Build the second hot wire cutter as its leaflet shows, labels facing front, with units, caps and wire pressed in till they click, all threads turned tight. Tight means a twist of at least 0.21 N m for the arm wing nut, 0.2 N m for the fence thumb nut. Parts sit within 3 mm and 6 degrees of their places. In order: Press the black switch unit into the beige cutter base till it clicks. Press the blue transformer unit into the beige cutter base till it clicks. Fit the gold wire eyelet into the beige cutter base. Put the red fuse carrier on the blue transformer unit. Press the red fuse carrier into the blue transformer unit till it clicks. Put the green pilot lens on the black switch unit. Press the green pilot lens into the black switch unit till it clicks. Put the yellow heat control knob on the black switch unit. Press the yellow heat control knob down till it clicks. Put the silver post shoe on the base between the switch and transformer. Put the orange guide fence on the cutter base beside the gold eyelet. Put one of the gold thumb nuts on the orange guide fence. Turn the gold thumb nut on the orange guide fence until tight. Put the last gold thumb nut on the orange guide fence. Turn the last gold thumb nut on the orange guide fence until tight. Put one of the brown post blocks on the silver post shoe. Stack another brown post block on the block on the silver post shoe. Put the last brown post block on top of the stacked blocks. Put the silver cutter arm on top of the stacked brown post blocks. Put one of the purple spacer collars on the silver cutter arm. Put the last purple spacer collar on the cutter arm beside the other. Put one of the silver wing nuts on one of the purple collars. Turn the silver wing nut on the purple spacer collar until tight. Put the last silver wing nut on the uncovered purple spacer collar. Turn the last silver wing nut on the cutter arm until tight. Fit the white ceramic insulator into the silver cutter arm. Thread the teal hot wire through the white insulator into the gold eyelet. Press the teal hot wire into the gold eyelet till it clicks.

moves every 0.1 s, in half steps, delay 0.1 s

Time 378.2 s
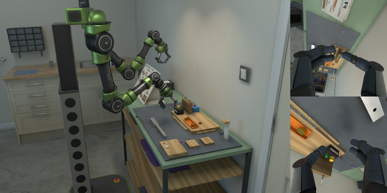C520 R536666658516598515406510533058t500459646i512536647m488533646e447636601 L535604735506599490586500552015t500516630i512485631m488484630e464616716

R408538447480434513500t500505500i500496500
R412536448479434511500t500501500i500499500m500499500
R423530456483444510500t500506498i500494499m500495499
R441522466487458508500t500502500i500499500m500499500
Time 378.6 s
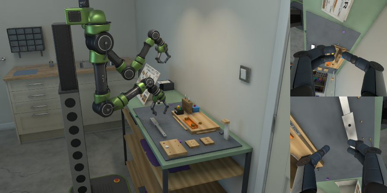C520 R520673648504600506400505492045t500468646i512530647m488529646e434636591 L535604735506599490586500552015t500516630i512485631m488484630e464616716

R465514479493474505500t500506499i500496499m500496499
Rt500499501i500501501m500501501
Ri500501500
hold
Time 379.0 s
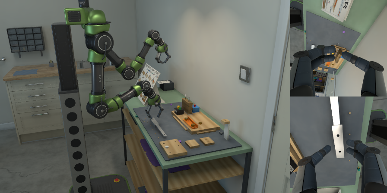C520 R512676644500600501404500473037t500472645i512527646m488527646e428635586 L535604735506599490586500552015t500516630i512485631m488484630e464616716

hold
R498516498
R496534499498502500500
R496546499
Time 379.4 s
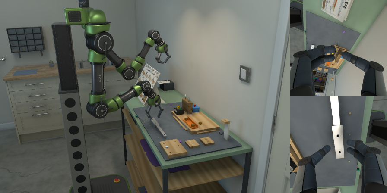C520 R513677644500600501404500472041t500470646i512528646m488528647e428635586 L535604735506599490586500552015t500516630i512485631m488484630e464616716

R498544500
R498538500
R498532498
R498522498
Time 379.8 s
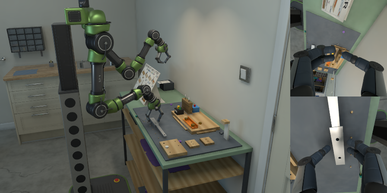C520 R512684644500600499404499473041t500470646i512528646m488529647e428635586 L535604735506599490586500552015t500516630i512485631m488484630e464616716

hold
hold
hold
Rt500505500i500496500m500495500
Rm500494500
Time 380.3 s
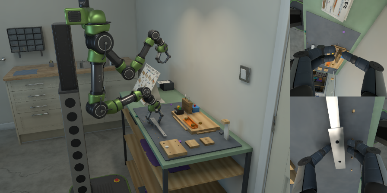C520 R512687644500600500404500473041t500470646i512528646m488529647e428635585 L535604735506599490586500552015t500516630i512485631m488484630e464616716

Rt500505500i500496500
Rt500505500i500496501m500494500
Rt500505500i500496501m500494500
Rt500501500i500495500m500494500
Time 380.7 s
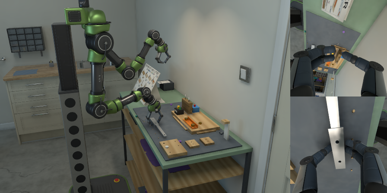C520 R512687644500600500404500473031t500476646i512524646m488523647e428635585 L535604735506599490586500552015t500516630i512485631m488484630e464616716

Ri500494500m500499500
Ri500494499m500499499
Rt500507498i500496499m500494498
Rt500518493i500489495m500486495
Rt500528488i500481492m500478492
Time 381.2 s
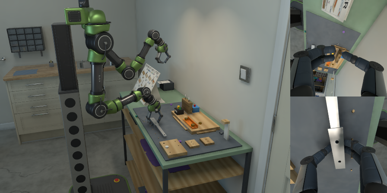C520 R512687644500600500404500473027t500476646i512520647m488521647e428635585 L535604735506599490586500552015t500516630i512485631m488484630e464616716

Rt500530485i500478490m500476490
Rt500529486
Rt500528487i500477491m500475490
hold
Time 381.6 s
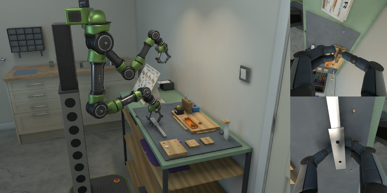C520 R512687644500600500404500473024t500479644i512520646m488520647e428635585 L535604735506599490586500552015t500516630i512485631m488484630e464616716

hold
R498488500
R498472500
R503442504
R513416508
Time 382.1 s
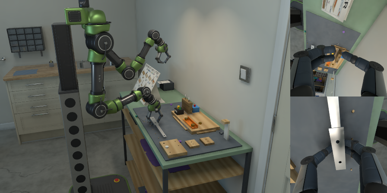C520 R512686644500600500404500473024t500479644i512520647m488520647e428635585 L535604735506599490586500552015t500516630i512485631m488484630e464616716

R544412524
R577422542
R598434553
R607438557
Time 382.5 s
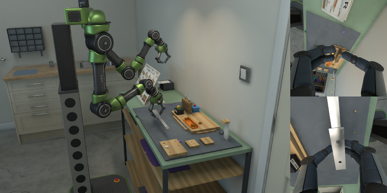C520 R519672647500600500404500473024t500479644i512520647m488520647e435636591 L534604735506599490586500552015t500516630i512485631m488484630e464616716

R607440557
R607440557
R605440558
R605438558
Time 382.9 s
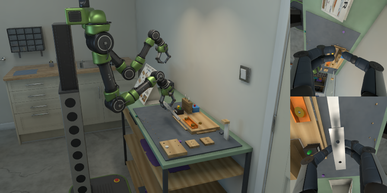C520 R538663657499600500404499473024t500479644i512520647m488520647e454634605 L535604735506599490586500552015t500516630i512485631m488484630e464616716

R605440558
R607440557
R607440555
R603442554
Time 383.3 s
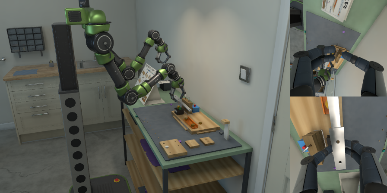C520 R557653668499600499404499473024t500479644i512520647m488520647e473627617 L535604735506599490586500552015t500516630i512485631m488484630e464616716

R581456543
R557474530t500527488i500476490
R528488514
R511494505
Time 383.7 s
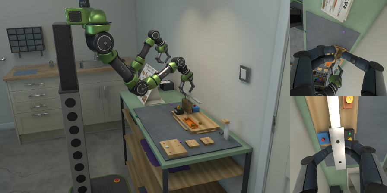C520 R572646676499600499404499473024t500479644i512520647m488520647e487616626 L535604735506599490586500552015t500516630i512485631m488484630e464616716

hold
hold
hold
R498508498498500498500
